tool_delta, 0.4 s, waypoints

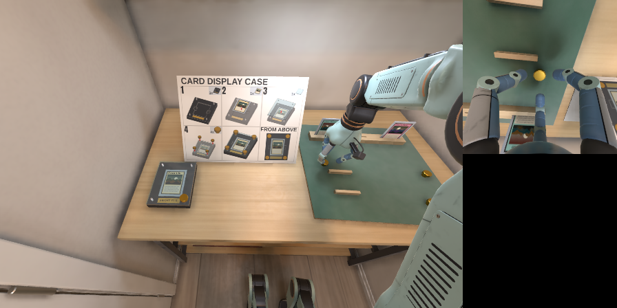R 340 508 390, 0 100 -1, -88 0 47, 50, tips 0 -33 147, 28 16 147, -28 17 146. Base. Camera 571, 0 79 62, 100 0 0

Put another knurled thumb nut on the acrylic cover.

R498500506500499498499t500500500i500500500m501501500
